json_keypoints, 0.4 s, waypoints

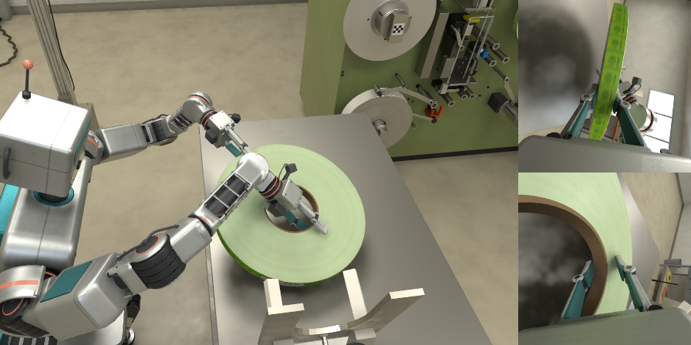R 857 -133 1050, 64 -23 -73, 59 -46 66, 49. L 709 88 1124, 56 -78 -27, 13 -24 96, 30. Camera 562 -918 2045, 12 71 -69, 99 -15 2
{"right": {"points": [780.2, -106.4, 1137.8, 836.9, -117.8, 1027.2, 877.8, -149.0, 1072.7]}, "left": {"points": [642.2, 181.6, 1156.2, 712.4, 81.5, 1147.9, 706.2, 93.5, 1100.0]}}

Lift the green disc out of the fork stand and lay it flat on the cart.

{"right": {"points": [832.5, -79.5, 1122.0, 894.6, -88.3, 1015.4, 934.2, -107.0, 1057.1]}, "left": {"points": [649.9, 190.5, 1107.8, 733.2, 104.9, 1092.5, 730.7, 108.3, 1072.9]}}
